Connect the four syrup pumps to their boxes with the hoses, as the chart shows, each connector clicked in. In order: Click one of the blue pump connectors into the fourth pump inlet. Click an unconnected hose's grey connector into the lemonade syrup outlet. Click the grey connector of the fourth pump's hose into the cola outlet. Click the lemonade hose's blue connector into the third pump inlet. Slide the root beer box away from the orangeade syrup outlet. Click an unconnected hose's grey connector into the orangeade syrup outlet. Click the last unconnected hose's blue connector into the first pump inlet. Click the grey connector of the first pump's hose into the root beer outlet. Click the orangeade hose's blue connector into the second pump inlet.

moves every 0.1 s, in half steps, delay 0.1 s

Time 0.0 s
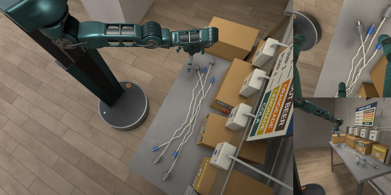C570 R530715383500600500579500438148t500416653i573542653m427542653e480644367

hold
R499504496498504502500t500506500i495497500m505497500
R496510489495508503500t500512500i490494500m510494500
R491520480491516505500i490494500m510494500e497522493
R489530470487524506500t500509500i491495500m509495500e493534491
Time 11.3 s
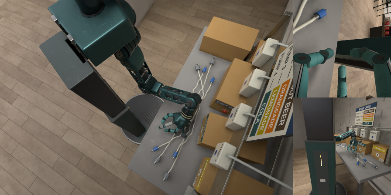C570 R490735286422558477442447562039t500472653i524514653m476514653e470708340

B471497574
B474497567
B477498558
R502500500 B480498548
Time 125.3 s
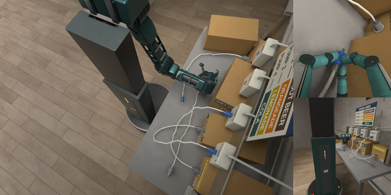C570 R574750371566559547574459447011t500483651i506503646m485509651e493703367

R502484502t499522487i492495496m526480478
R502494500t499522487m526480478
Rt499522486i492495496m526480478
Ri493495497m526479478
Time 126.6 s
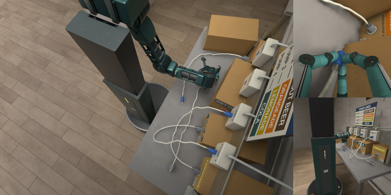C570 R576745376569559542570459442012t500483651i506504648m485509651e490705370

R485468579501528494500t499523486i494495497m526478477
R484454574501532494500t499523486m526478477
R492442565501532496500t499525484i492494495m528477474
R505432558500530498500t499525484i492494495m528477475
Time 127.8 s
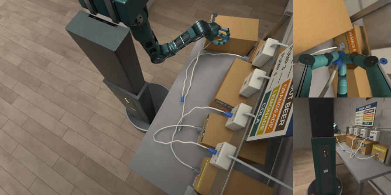C570 R584708413587550496522456413011t500483650i506504648m485508651e483707387

R543436525497526479500t499529481i486491491m533474466
R542436501498528477500t499524485i494495496m528476473
R539438474499528480500t499523486i496497498m526477476
R532444450499530484500t499524485i496497498m526476476
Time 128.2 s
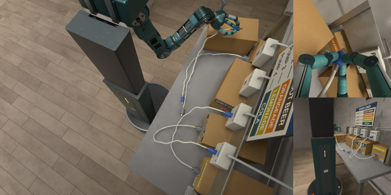C570 R593695416591536478497453412011t500483650i506504648m485509651e490705393

R527454435498532488500t499524485i496497498m526476475
R520470426497532493500t499524485i497497498m526476475
R513492421497530504500t499524485i497497498m526476475
R508516424500528512500t499525485i497497499m526476475
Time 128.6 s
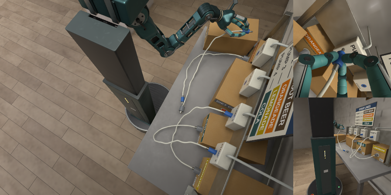C570 R598686401586530458474453416012t500483650i507504648m485509651e496703394

R505540432501524518500t499525485i497497499m526476475
R507550442501518520500t499525485i497497499m526476475
R519542454501512516500t499525485i496496498m526476475
R528528466502506511500t499525485i496496498m526476475
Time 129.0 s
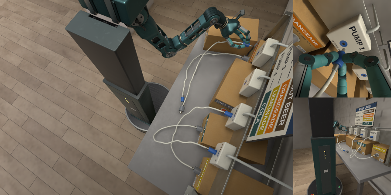C570 R600694387573540445468450420012t500483650i507504648m485509651e499702392

R524516479501502504500t499525485i496497498m526476475
R516506490t499525484i497497498m526475475
Rt499525484i497497498m526475475
Rt499525484i497497498m526475475
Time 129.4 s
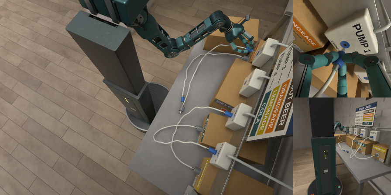C570 R604697383571543444468449420012t500483650i507504648m485509651e503700391

Rt499525484i497497498m526475475
Rt499525484i497497498m526475475
Rt499525485i497497499m526475475
Rt498525484i497497499m526475475
Rt498525484i497497499m526475475
Rt498525485i497497499m526475475
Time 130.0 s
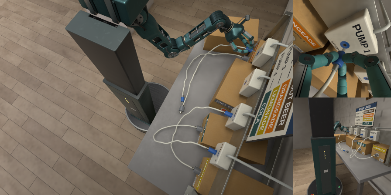C570 R604697383571543444468449420012t500483650i508504649m485509651e503700391

R500500500t498525484i497497498m526475475
R500502498501498504500t498525484i497497498m526475475
R503504496503498507500t498525484i497497498m526475474
R507502495503498507500t498525484i497497499m526475475
R509500495t498525484i498497499m526475475
R509498493t498525484i498497499m526475475
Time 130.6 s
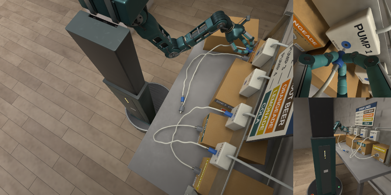C570 R605698382570546446471450419012t500483650i508504649m485509651e504699390

R509500493t498525484i498497499m526475475
R511500496t498525484i498497499m526475475
R511500496t498525484i498497499m526475475
R511498496t498525484i498497499m526475475
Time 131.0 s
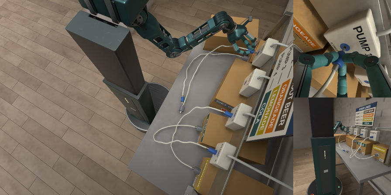C570 R607698381570546446471449419012t500483650i508504649m485509651e506698390

R511500496t498525484i498497499m526475475
R509500495t498525484i498497499m526475475
R509500493t498527483i495495497m528474473
R513500492t498529480i491493494m531473469
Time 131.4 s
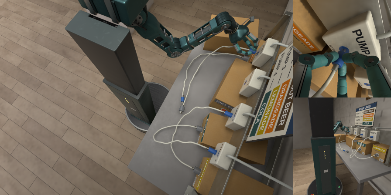C570 R608698380570546446471450419012t500483650i508505649m485509650e507698389

R516500490t498532477i487491491m534472464
R518502489t498532476i486490489m535471462
R516502490t498530480i486490490m533472466
R518502489t498530480i486490491m532472467
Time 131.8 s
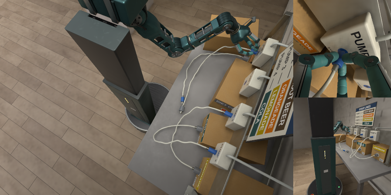C570 R610698379570546446471450419012t500483650i507504648m485509650e509697389

R522502487t498530480i487490491m532472467
R525502486t498530480i487491491m532472467
R527504484t500528483i473485474m535480471
R531504483
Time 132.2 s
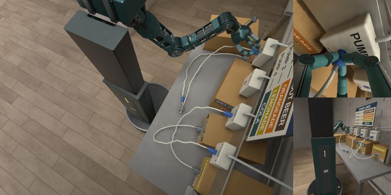C570 R611698379570547446471450419011t500483650i507504648m485509650e510696389

R533504481
R531506481
Ri479488480
R511516492t500525484i485492487
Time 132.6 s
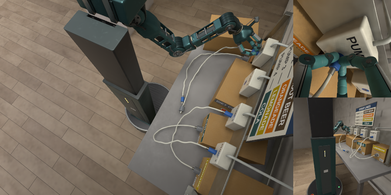C570 R613696378571546446471450419006t500486649i498499641m486508650e512695388

R505518495
R500518498
R498518500
R494518501
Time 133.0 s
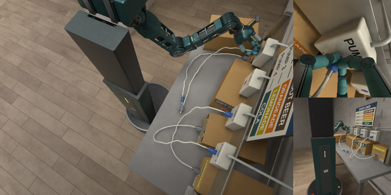C570 R613696378571545446470450419007t500486649i496498639m486508650e511695388

R489518502
R489518504
hold
hold
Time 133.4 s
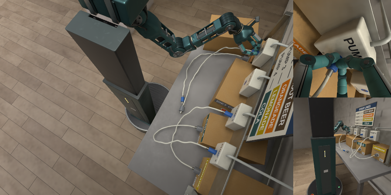C570 R613696378571545446470450419007t500486649i496498640m487508650e511696388

R491518505t500522486i491495492m531482474
R493518503t500508495i505503503m516491489
Rt500491502i523513511m496502500
R494518501t500485504i529517513m488507502
R495516503t500483504i526515511m486508503
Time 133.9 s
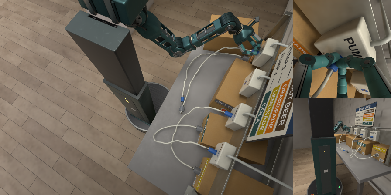C570 R613696378571545446470450419004t500485649i500500642m487508650e511696388

R495508503t500486503i517510506m486508503
R495488505t500496501i515508505m494503501
R483476503500502500500t500501500i515508505m499500500
R458466497502510500500i514508504
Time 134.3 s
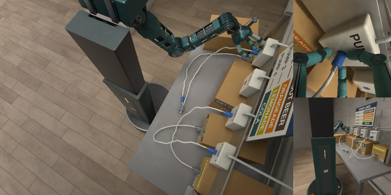C570 R611697379571546446471450419041t500467653i519511650m473516653e510696389

R433466487502518498500t500499500i513508502m499500500
R420484471504526499500t500498500i504502500
R416508456504532499500i498499499
R417526448504536501500i495497498
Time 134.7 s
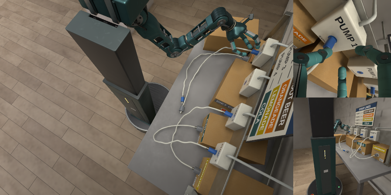C570 R599692376564547439462451422052t500468653i534520654m473516653e505699390

R421540447504536501500
R425548448504536501500
R427552450502536500500
R427552452502536500500
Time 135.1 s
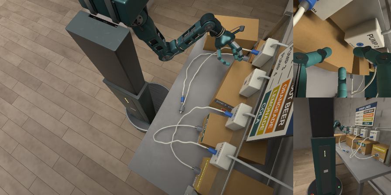C570 R581699365547549427443454432049t500468653i529517652m472516653e493704388

R427552452502534500500
R429554450502534500500
R429556450502534500500
R429556450502534500500
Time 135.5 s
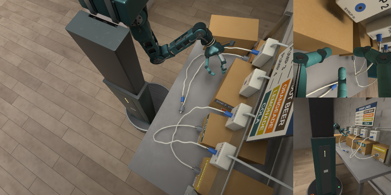C570 R565710354528550418428455448049t500468653i529517652m472516653e481708385

R429554452502534500500
R426554454502534500500
R426554454502534500500
R426554454502534500500
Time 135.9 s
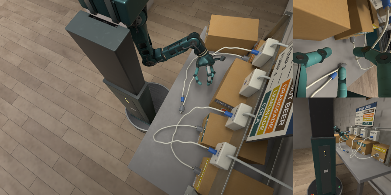C570 R549722344507552415417456467049t500468653i529517652m472516653e470710384

R428554454502534500500
R428556454502532500500
R430556456502532498500
R437550464502528500500
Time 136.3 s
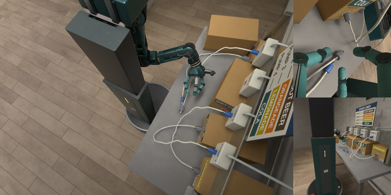C570 R533734335486553417411456487049t500468653i529517652m472516653e461710383

R450544472502522500500
R468536483500514500500
R485526494500506500500
R496514499
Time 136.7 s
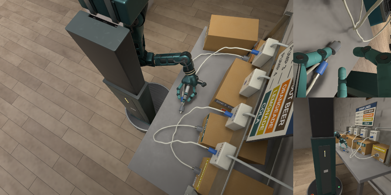C570 R522743329472554421410456502049t500468653i529517652m472516653e457709384

hold
hold
hold
R499504494
R498512486500500498500
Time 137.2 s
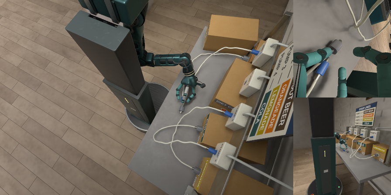C570 R521745328472554421410456502049t500468653i529517652m472516653e456709384

R498522473
R498530463500502498500
R498530463
R499530469498500498500t500504499i498499500m503498499
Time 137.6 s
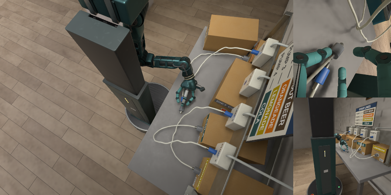C570 R521749323471555421410457503049t500468653i529517652m472516653e457709385

R499524480t500506499i496498500m505497499
R498518488t500506500
R499512494t500505500i496498500m504498500
R500508498t500504500i496498500m504498500
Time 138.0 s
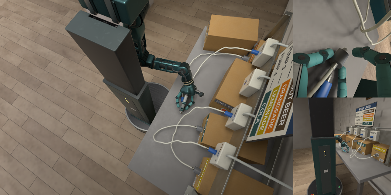C570 R520754318472554421409458503041t500472652i527515652m476514652e458710385

R500504500t500505500i496498500m504498500
R500504500t500499500i496498500m499500500
Rt500499500i496498500
R500502500
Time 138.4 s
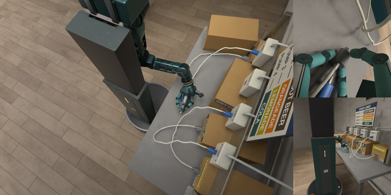C570 R520756318472554421409458503035t500476653i522513652m477513653e458710385

Ri496498500
Ri496498500
Ri496498500
Rt500506498i493496497m507496497
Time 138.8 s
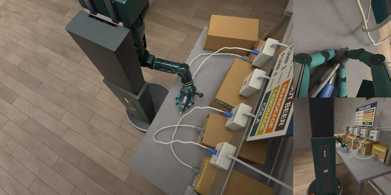C570 R520756318472554421409458503033t500475653i519511653m477513652e458710385

Rt500519491i478487486m523487487
Rt500530483i465480472m536479475
Rt500525487i469482478m530482481
Rt500526486i467481475m532482479
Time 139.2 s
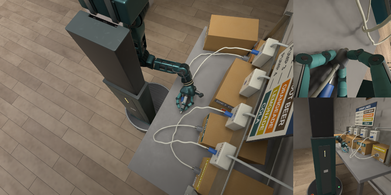C570 R520756318472554421409458503027t500478651i517510652m480512651e458710385

R500498500t500529483i465479470m535480475
R500494500t500531481i463478467m537479472
R500484500t500528484i466480472m533481477
R500474500t500522489i472484480m527485484
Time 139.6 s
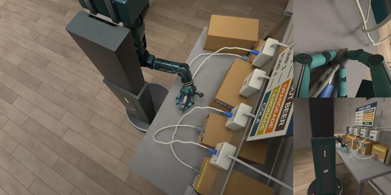C570 R520755318472554421409458503027t500478651i517510652m480512650e458710385

R500466500
R500460500
R500464500m527485484
R500472500
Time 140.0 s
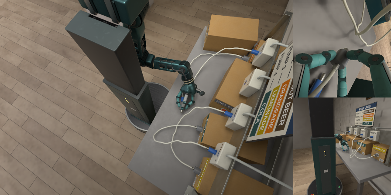C570 R520748318472554421409458503027t500478651i517510652m480512651e458710385

Rt500525487i470482477m530483481
R500494500t500528484i466480472m533481477
Rt500531482i463479468m537480473
hold
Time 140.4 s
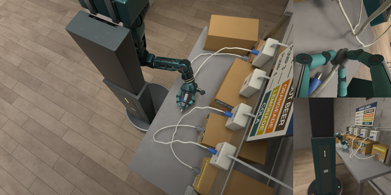C570 R520745318472554421409458503027t500478651i517510652m480512651e458710385

hold
Ri463478467
R500496500
R503482505500498500500
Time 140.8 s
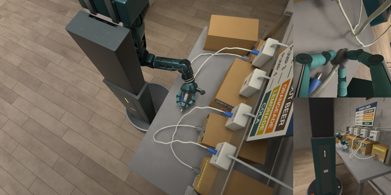C570 R520745318472554421409458503027t500478651i517510652m480512650e458710385

R510462512500492500500
R520440527498484502500
R526422543497476504500
R530414553497472506500
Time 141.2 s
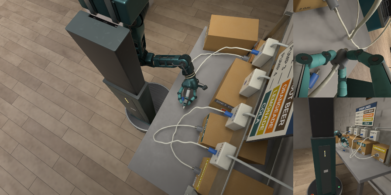C570 R523735322478553418410457496027t500478651i517510652m480512650e457709385

R529414557495468505500
R531416562495466505500
R532420566495466505500
R536422568493466503500
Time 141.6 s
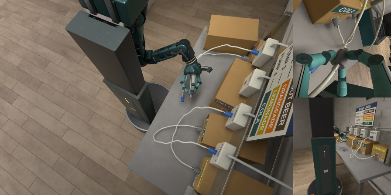C570 R530717334497550414415454476027t500478651i517510652m480512650e458710384

R537428573493466503500
R538436577493468503500
R537442583492468501500
R536450589492468501500
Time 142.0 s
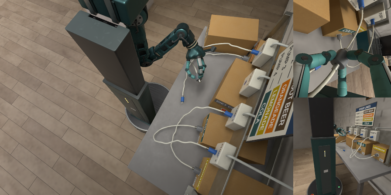C570 R539703350517546413424450459027t500478651i517510652m480512650e465710383

R530460594494466501500m537480474
R523470599496466501500m537480474
R518478604495464503500m537480474
R511486607495464503500m537480474
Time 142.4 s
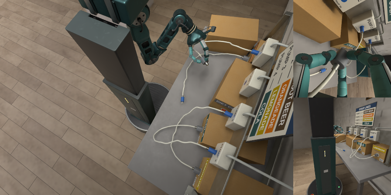C570 R546695370539542418437448443027t500478651i517510652m480512650e471709387

R505494606497464504500m537480474
R501504606499464504500m537480474
R499512605501466504500m537480474
R497524605503466505500m537480474
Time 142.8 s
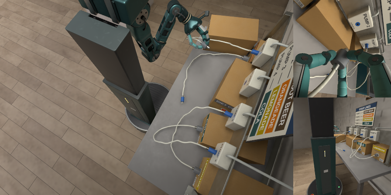C570 R548694393558542430455445430027t500478651i517510652m480512650e473709391

R496534601503468505500m537481474
R495548594503470507500m537481474
R496556590503472505500m537481474
R498564587506476503500m537481474
